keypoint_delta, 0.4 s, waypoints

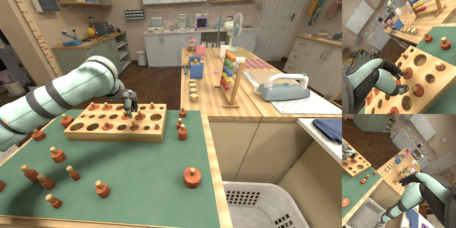R 139 -22 211, 0 100 0, 12 0 99, 81, tips 13 -10 103, 18 89 104, 3 90 105. L -154 295 415, 0 100 0, -12 0 -99, 24, tips 13 -21 105, 20 -58 105, 6 -58 106. Base. Head 7 20. Camera 411, -2 59 80, 100 4 0

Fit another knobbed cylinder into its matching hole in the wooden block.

R499500500500500500500500500 L499500500501500505500500496t500500500i500499500 B504430500 E499500
